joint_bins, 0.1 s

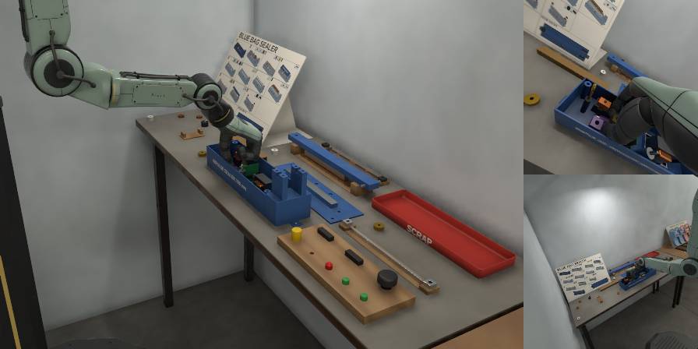R joints 4 -7 87 8 -45 0, 509 20 37, -3 14 -99, 100 -8 -4, 7, tips 20 39 147, 20 79 150, 8 52 89, -13 49 80. Torso joints 836. Base. Camera -225 -1154 671, 51 74 -43, 83 -56 2

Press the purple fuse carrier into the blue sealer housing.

128 128 127 128 129 128 113 128 128 128 128 128 128 128 128 128 128 128 128 128 128 128 128
